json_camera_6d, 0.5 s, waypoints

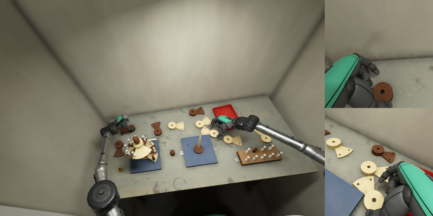R 304 126 918, -29 68 68, -29 -73 61, 41, tips 15 8 125, 15 85 125, 6 43 74, -10 40 66, -21 39 60. L -209 106 1012, 48 38 79, 44 68 -59, 40, tips 15 -9 125, 15 -85 126, 6 -43 74, -10 -40 66, -21 -39 60. Base. Camera 1741, -12 -61 -79
{"right": {"position": [0.304, 0.126, 0.918], "rotation": [-0.913, 0.019, -0.408, -0.290, -0.734, 0.614], "gripper": 0.041, "thumb": [0.015, 0.008, 0.125], "index": [0.015, 0.085, 0.125], "middle": [0.006, 0.043, 0.074], "ring": [-0.010, 0.040, 0.066], "little": [-0.021, 0.039, 0.060]}, "left": {"position": [-0.209, 0.106, 1.012], "rotation": [0.756, -0.634, -0.161, 0.441, 0.676, -0.591], "gripper": 0.040, "thumb": [0.015, -0.009, 0.125], "index": [0.015, -0.085, 0.126], "middle": [0.006, -0.043, 0.074], "ring": [-0.010, -0.040, 0.066], "little": [-0.021, -0.039, 0.060]}, "base": [0.000, 0.000, 0.000]}

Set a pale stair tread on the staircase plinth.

{"right": {"position": [0.310, 0.149, 0.944], "rotation": [-0.914, 0.018, -0.406, -0.287, -0.736, 0.613], "gripper": 0.041, "thumb": [0.015, 0.008, 0.125], "index": [0.015, 0.085, 0.125], "middle": [0.006, 0.043, 0.074], "ring": [-0.010, 0.040, 0.066], "little": [-0.021, 0.039, 0.059]}, "left": {"position": [-0.209, 0.106, 1.012], "rotation": [0.756, -0.634, -0.161, 0.441, 0.676, -0.591], "gripper": 0.040, "thumb": [0.015, -0.009, 0.124], "index": [0.015, -0.085, 0.125], "middle": [0.006, -0.043, 0.074], "ring": [-0.010, -0.041, 0.066], "little": [-0.021, -0.039, 0.060]}, "base": [0.000, 0.000, 0.000]}
